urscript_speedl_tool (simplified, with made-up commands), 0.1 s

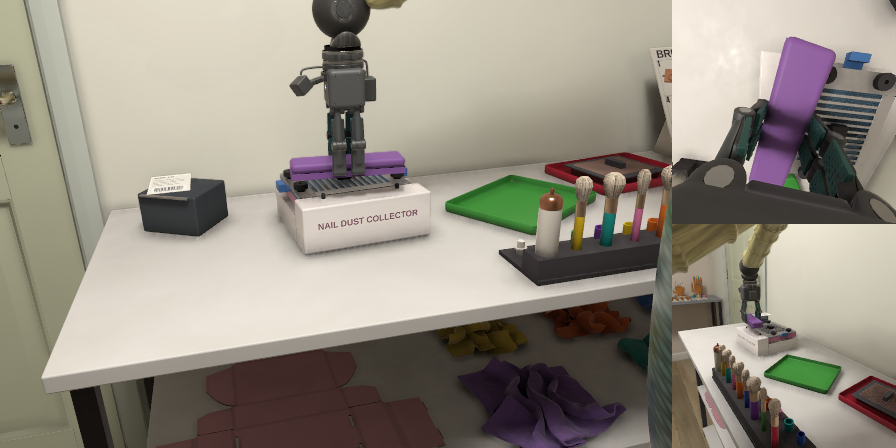R 6 244 908, -1 100 0, -12 -1 99, 50. Base. Camera 387, -2 37 93, 100 4 0

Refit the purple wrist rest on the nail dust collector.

speedl(in_tool([-0.056, -0.010, 0.056, 0.03, -0.03, -0.46]), a=5)
rq_move(151)
set_base([0.000, 0.000, 0.00])
